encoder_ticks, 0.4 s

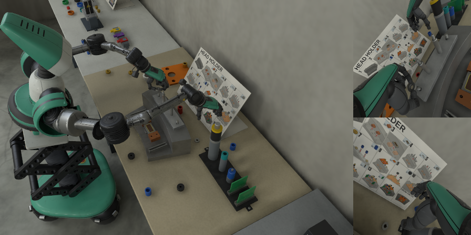R joints 130 53 -113 64 99 -56 8, 702 -404 170, 1 0 -100, 100 3 1, 70, tips 15 4 125, 21 89 126, 4 89 125, -13 90 122, -28 92 108. L joints 107 4 -75 81 63 -79 46, 564 -151 172, 0 0 -100, -87 50 0, 10, tips 18 -29 107, 18 -63 108, 6 -45 63, -10 -43 56, -22 -42 51. Torso joints 143. Base. Camera 166 -1176 1168, 30 61 -74, 90 -44 -1
3522,2654,762,2774,3179,1406,2137,70,15,4,125,21,89,126,4,89,125,-13,90,122,-28,92,108,3262,2097,1193,2965,2761,1148,2567,10,18,-29,107,18,-63,108,6,-45,63,-10,-43,56,-22,-42,51,143,0,0,2048

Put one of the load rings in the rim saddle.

3521,2654,762,2773,3179,1406,2137,70,16,4,125,21,89,126,4,90,125,-13,89,122,-28,92,108,3257,2096,1190,2968,2754,1152,2572,0,17,-34,104,19,-55,105,6,-45,63,-10,-43,55,-22,-42,51,143,0,0,2048
